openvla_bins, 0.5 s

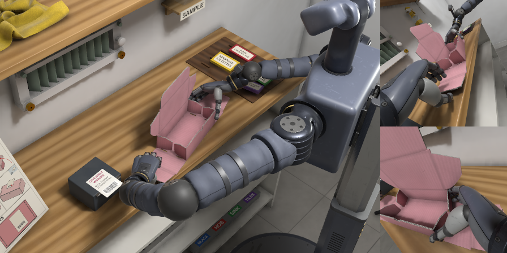R 39 -56 2003, -41 91 -7, -88 -37 31, 96, tips 14 -13 122, 21 114 120, 5 111 125, -12 103 121, -27 102 104. L -112 148 1790, 6 31 95, -21 93 -29, 42, tips 15 -18 124, 21 -75 125, 4 -75 125, -13 -76 122, -28 -78 110. Base. Camera 2268, 5 -71 -70

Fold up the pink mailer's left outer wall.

128 128 128 128 128 128 254 128 122 127 128 129 127 128 129 127 128 128 128 128 128 128 142 114 147 156 134 123 112 128 128 128 128 128 128 128 128 128 128 128 128 128 128 128 128 128 128
